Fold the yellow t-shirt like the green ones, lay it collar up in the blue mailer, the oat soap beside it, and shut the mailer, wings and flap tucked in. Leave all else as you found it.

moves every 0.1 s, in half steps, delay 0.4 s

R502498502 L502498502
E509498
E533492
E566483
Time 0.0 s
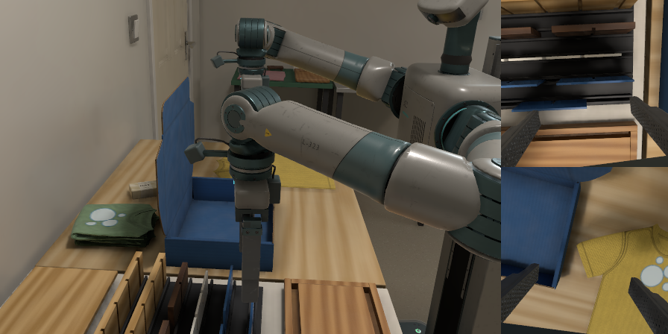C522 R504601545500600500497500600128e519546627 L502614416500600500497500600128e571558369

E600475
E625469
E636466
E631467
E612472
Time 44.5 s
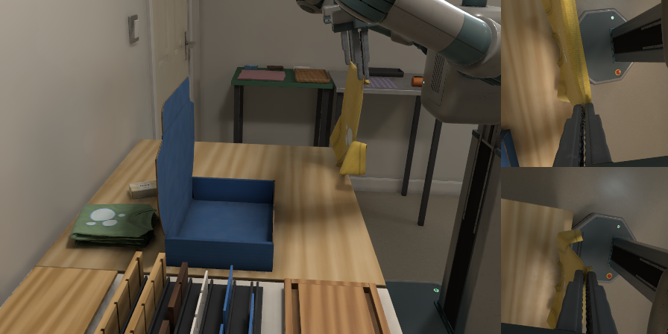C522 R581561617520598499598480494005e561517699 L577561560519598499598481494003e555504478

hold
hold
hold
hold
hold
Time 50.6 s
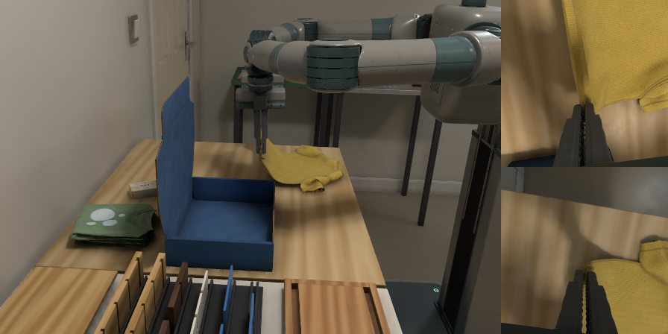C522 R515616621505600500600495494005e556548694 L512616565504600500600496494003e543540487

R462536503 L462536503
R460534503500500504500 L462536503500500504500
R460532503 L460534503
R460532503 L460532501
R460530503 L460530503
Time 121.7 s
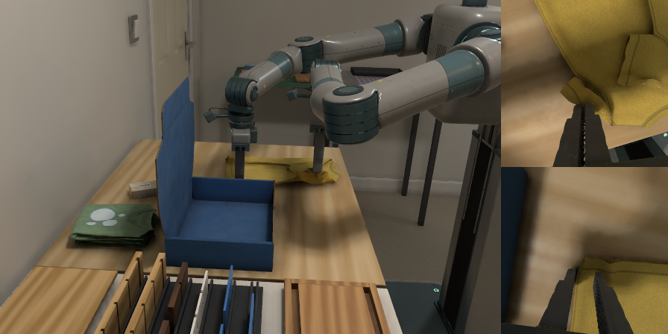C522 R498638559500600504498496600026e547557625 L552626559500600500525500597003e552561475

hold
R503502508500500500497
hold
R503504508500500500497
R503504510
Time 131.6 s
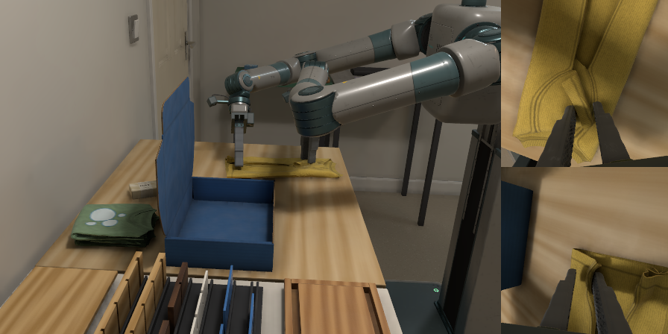C522 R497633580502579439498561579025e556576681 L551633598500600499453500588026e541571514

R503492516 L491496521
R503488518504500500500 L493492516
R503484520506500500500 L495484512
R503474522510500501500 L496474506
R504466524514500501500 L500464500
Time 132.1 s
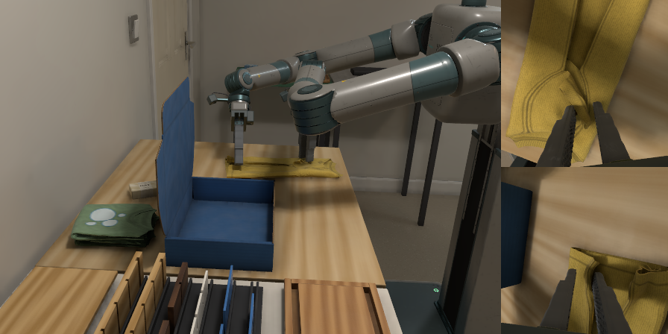C522 R497632582502579439498561579025e557575683 L549633601501600499453501588026e541570517

R504462528518500501500 L502458496
R504458528520500501500 L504456494
R504458528520500501500 L503454492
R504458528520500501500 L503454492
R504460528520500499500 L503458492
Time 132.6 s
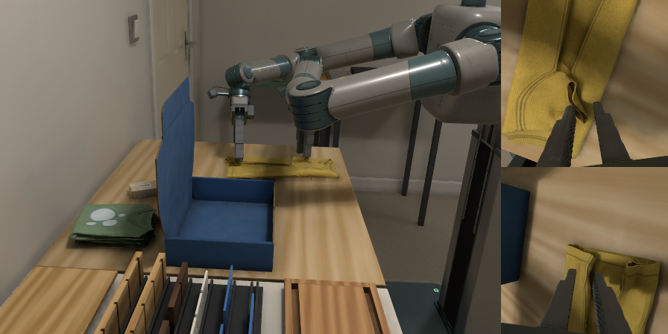C522 R497629587501582443498557582025e557571685 L548630603500600499453501588026e540568519

R504462524518500499500 L504460494
R503470518514500501500 L504468496e496478496
R505478512510500501500 L504476496e496480496
R505486508 L502486498
hold
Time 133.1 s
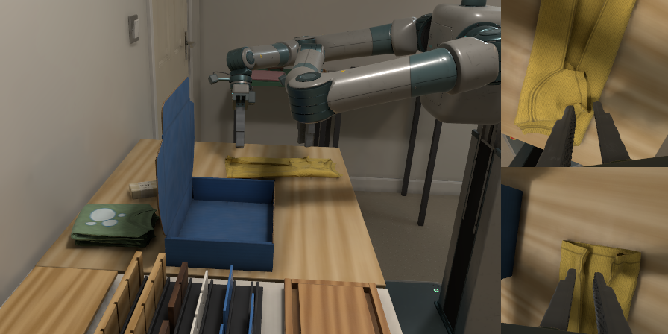C522 R498621592501589455498545589025e554562686 L548621602500600500453501588026e539564519

hold
hold
R502496504502500500503 L504498498500504500500
R503496508502500500506 L506500498500512500500
R503492518504500500500 L510502495500522500500
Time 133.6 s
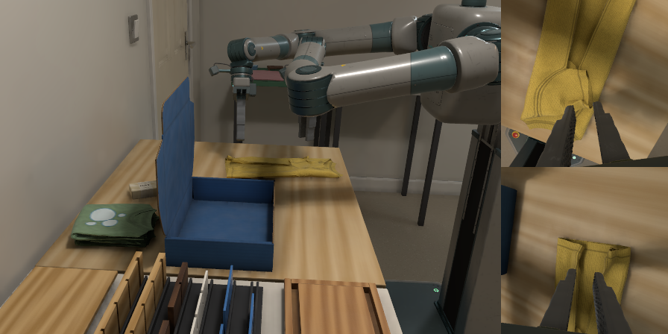C522 R498617595501592461498539592025e553557686 L548617601500600499453501588026e538560518

R504490526506502500503 L514502493500532500500
R504486534508502499500 L515504491500540500500
R504486536510502499504 L517504491500544500500
R505484538510502499500 L517504491502546500500
R507486538510502499503 L517504491502546500500
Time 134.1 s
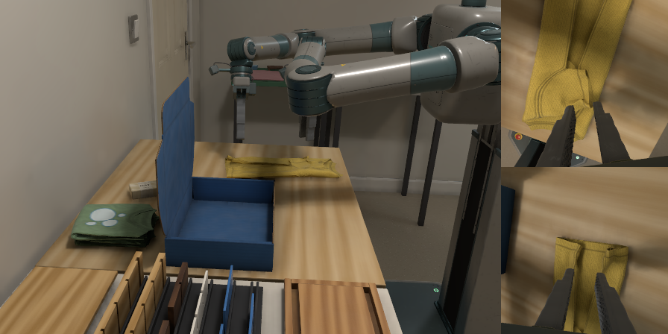C522 R498616596501592462498538592031e553556686 L549617601500600499457501590026e538560518

R505486538510502499500 L517504491500546500500
R505486538508502499504 L519504491500546500500
R505484538508502499500 L519504491500546500500
R507486540510502499503 L519504491500546500500
R507484538510502501500 L517504491500546500500
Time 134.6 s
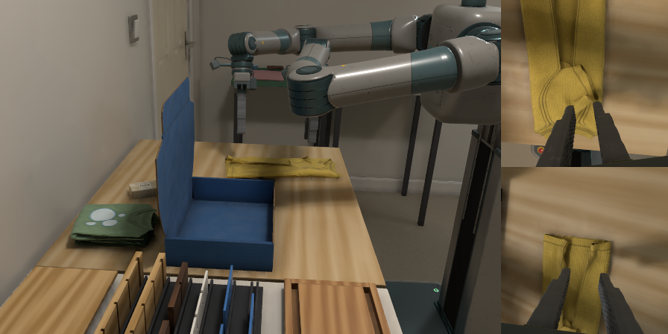C522 R499614604501595468500532595041e554553689 L551618600500600500486500599026e538560517

R507486538510502501503 L517504491500546500500
R505484538510502499500 L517504491500546500500
R505486538510502499504 L519504491500546500500
R505484538510502499500 L517504491500546500500
R505484538510502499504 L517504491500546500500
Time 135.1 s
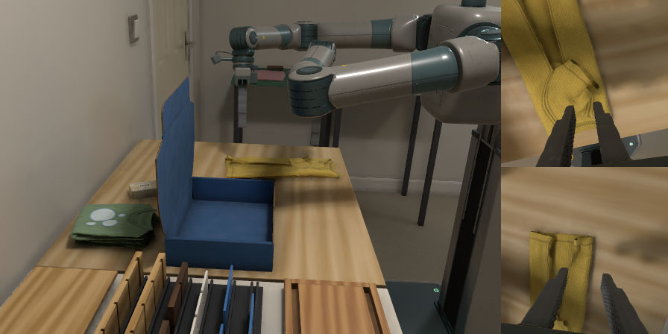C522 R499611612501596474501526596048e556550693 L555619598500600500519500598026e538560516

R505484538508502499500 L517504491500546500500
R505484538510502499503 L519504491500546500500
R507486538510502499500 L519504491500546500500
R507486538510502501503 L517504491500546500500
R507486540510502499500 L517504491500546500500
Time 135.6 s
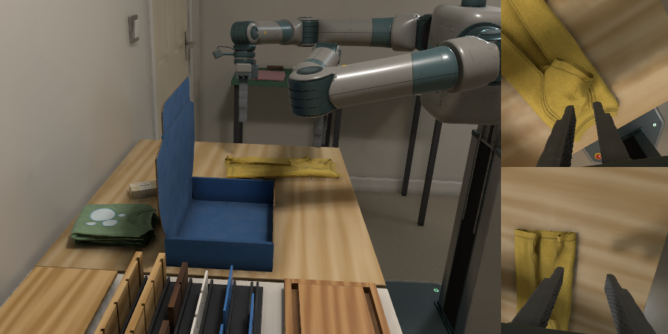C522 R500609620500598480502520598059e557547696 L558620596500600500549500587026e538560515

R505484540508502499504 L517504491500546500500
R505484538508500499500 L517504491500546500500
R505484538510500499503e505480510 L517504491500546500500
R505484538510502499500 L519504491500546500500
R505484538510502499504 L519504491500546500500
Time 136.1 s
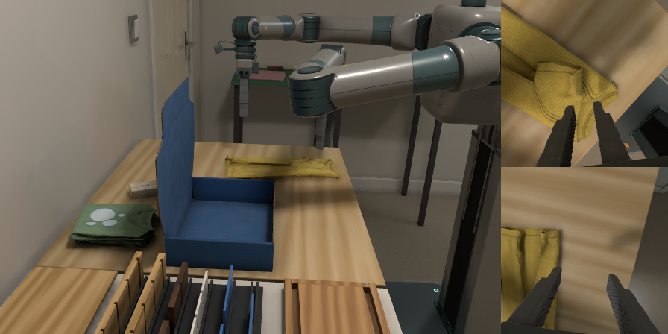C522 R501606628500599486504514599065e558544699 L561621595500600500575500566026e539560514

R505484538510502501500 L517504491500546500500e500492494
R507484538510502501503 L517504491500546500500
R506484536510502499500 L517504491500546500500
R506484534508502499500 L517504491500544500500
R504488528506502500500 L513502491500534500500
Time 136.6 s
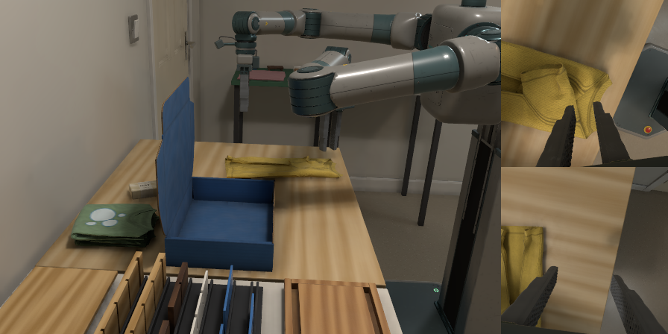C522 R501603636500600493505507600076e560540702 L565623593500600500592500539026e539559513

R503490520 L510502493500524500500
R503494510504500500500 L506500496500514500500
R502496504
R502498500502500500500
hold
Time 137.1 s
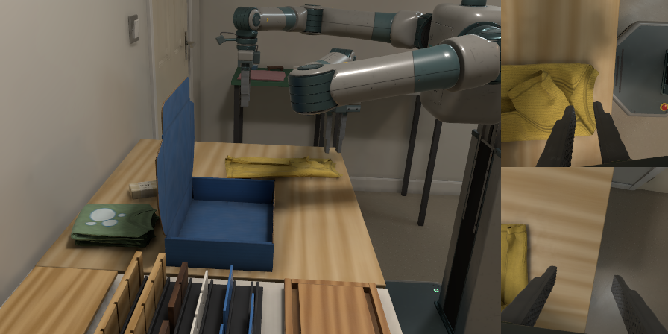C522 R502601643500600499506501600079e562537704 L568624592500600500600500509026e538558513

hold
L504504500
L504510500
L506522502500500502500
L506532502500500504500
L506540504
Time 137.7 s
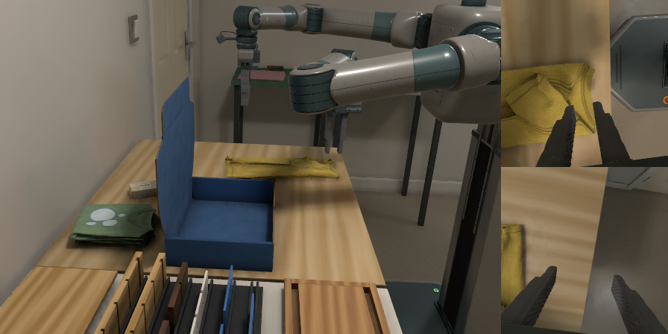C522 R502600645500600500506500600079e562537704 L568624591500600500600500502026e538558512

L506544504500500504500
L504546504500500504500
L504544502
L504536500
L502524498
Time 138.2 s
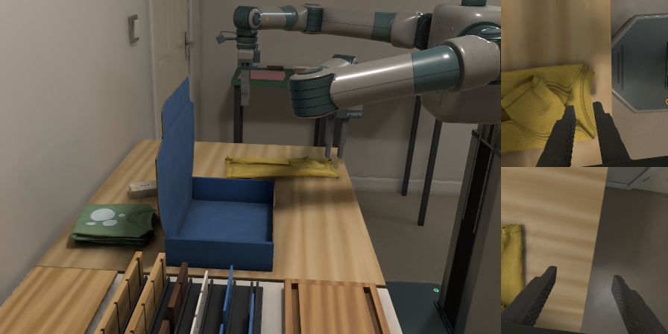C522 R502600645500600500506500600079e562537704 L569629592499600500600501502026e539561513

L502512498
hold
hold
hold
hold
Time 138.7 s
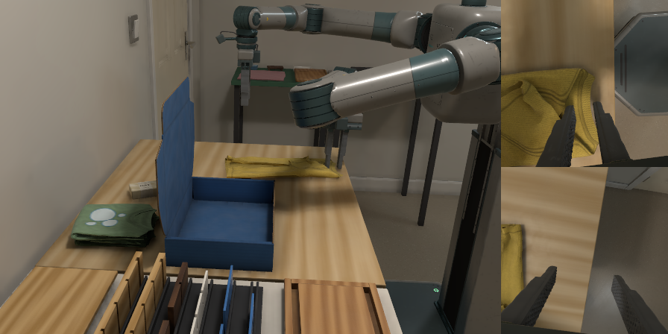C522 R502600645500600500506500600079e562537704 L569637592497600500600503502026e540567514

L502500498
L502502500
L502504500
L502504500
L502504498
hold
L502502498
hold
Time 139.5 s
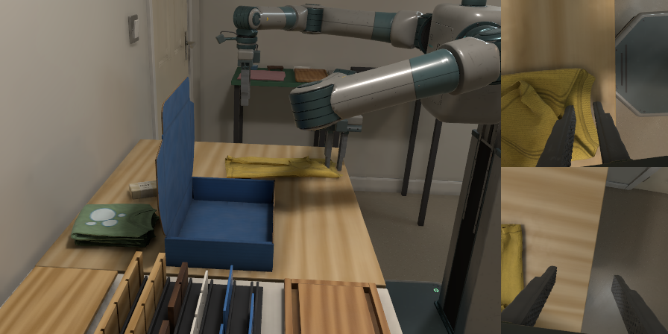C522 R502600645500600500506500600079e562537704 L569638592497600500600503502026e540568514

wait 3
L500502498500500500497
hold
L498502498500500500497
hold
L498502498500500500497
L498502498
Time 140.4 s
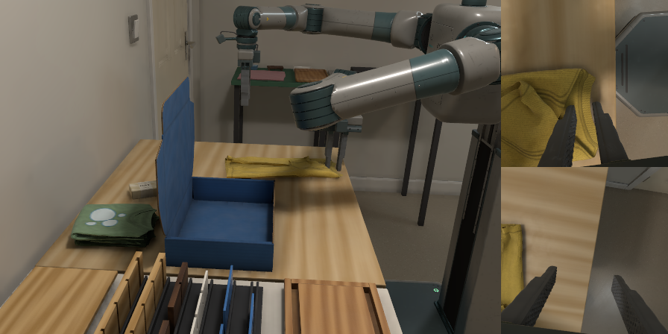C522 R502600645500600500506500600079e562537704 L569638592497600500600503502023e540568514

L498502498500500500497
L496502498
L498502498500500498497
L498502498
L498502498500500500497
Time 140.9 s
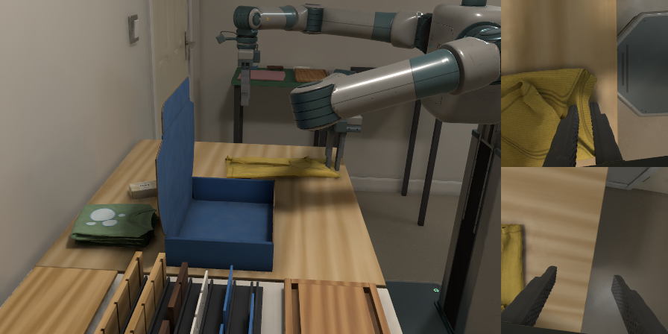C522 R502600645500600500506500600079e562537704 L569638592497600500600503502017e540568514

L498502498
L498502498500500500495
L498502498
L498502498
hold
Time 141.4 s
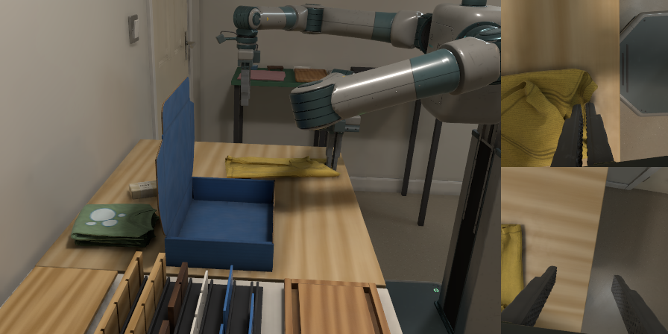C522 R502600645500600500506500600079e562537704 L568638592497600500600503502006e540567513

hold
hold
hold
hold
L498498498
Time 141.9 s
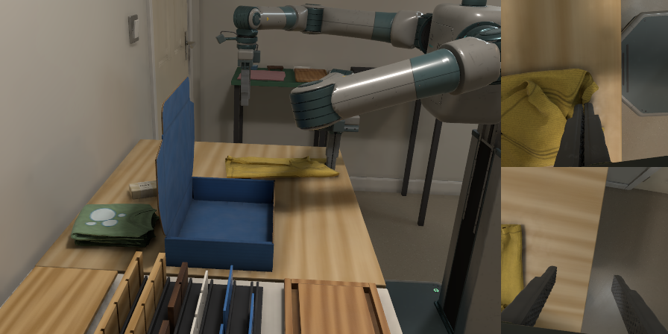C522 R502600645500600500506500600079e562537704 L567638592497600500600503502002e540567513

L496494498
L492486497500500498500
L488478497500500496500
L480468497502500494500
L474464498502500494500
L468460496502500494500
L464458496500500494500
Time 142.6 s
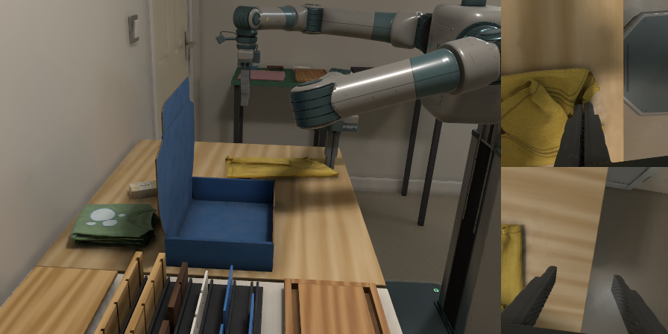C522 R502600645500600500506500600079e562537704 L566637592498600500600502502002e540567513

L462458497499500492500
L460458497499500492500
L460456497501500492500
L460456497501500492500
L460456499502500494500
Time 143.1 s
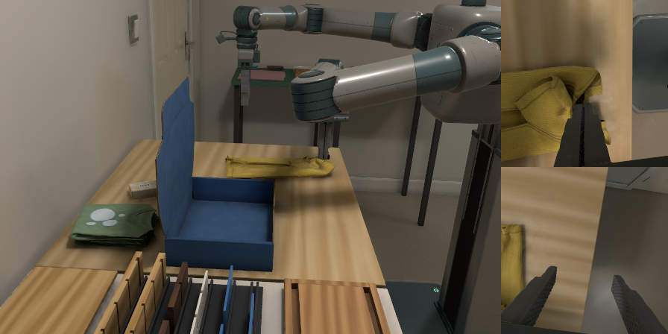C522 R502600645500600500506500600079e562537704 L560630592502600500600498502002e540561510

L460458499500500494500
L460460499500500494500
L460462497499500492500
L460462497499500492500
L460464497
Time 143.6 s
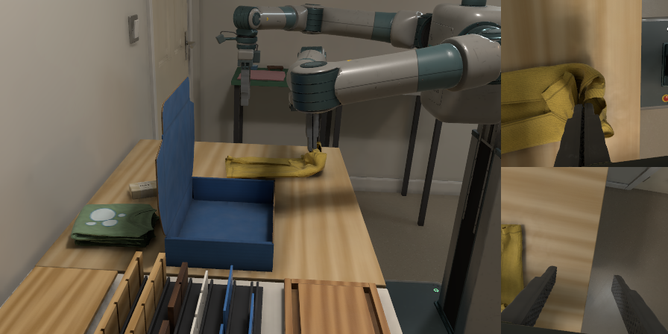C522 R502600645500600500506500600079e562537705 L551621591508600500600492502002e539555507

L460464497502500494500
L460464497500500494500
L460464497500500494500
L460462499500500494500
L460464499502500494500
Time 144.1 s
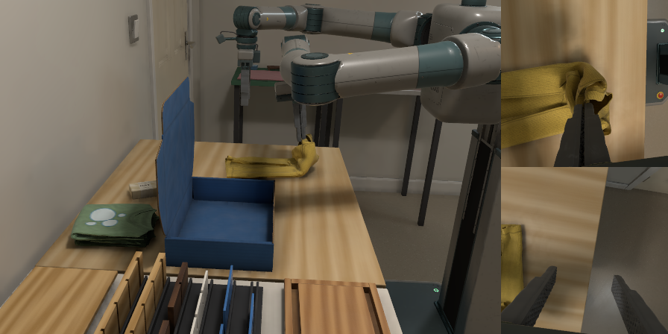C522 R502600645500600500506500600079e562537705 L543614591513599500599487502002e538551506

L462464497501500492500
L464466496
L468468498500500494500
L476476498
L484484499
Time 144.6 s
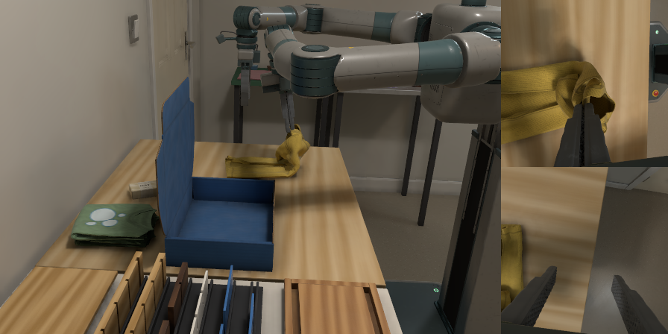C522 R502600645500600500506500600079e562537705 L534607591518598500598482502002e538547507

hold
hold
hold
hold
L502498498500500498500
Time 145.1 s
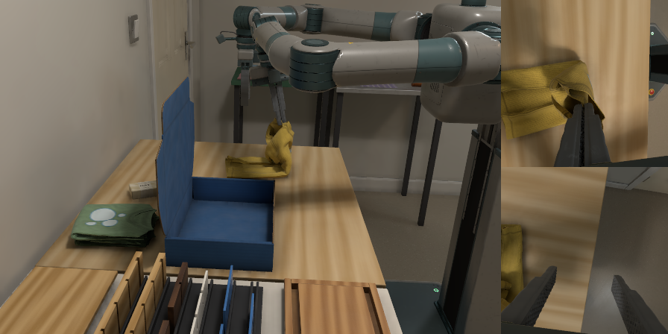C522 R502600645500600500506500600079e562536705 L528602591521598500598479502002e538544509

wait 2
L500500498
L496504498
L488508497500500498500
L480514497
L474520498502500496500
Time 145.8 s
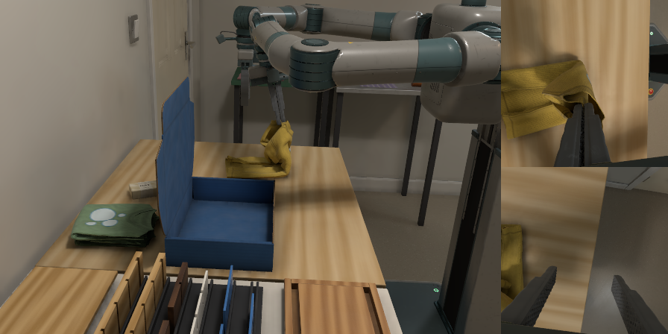C522 R502600645500600500506500600079e562536705 L528602591522598500598478502002e538544509

L468524498502500496500
L466526498502500494500
L466526498500500494500
L466526498500500494500
L466526498500500496500e498508524
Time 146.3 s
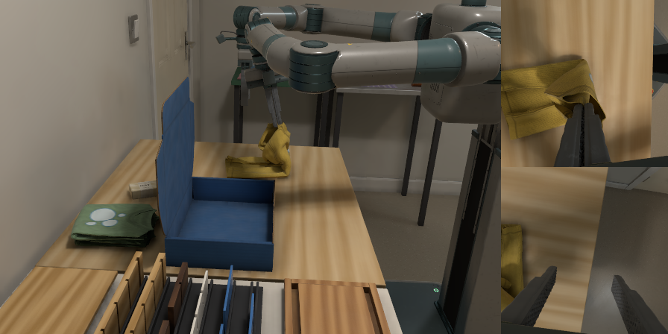C522 R502600645500600500506500600079e562537705 L525604590523597500597477502002e537546510

L464526498500500496500
L464526498500500496500
L464526496500500496500
L466526496502500496500
L468528496502500496500
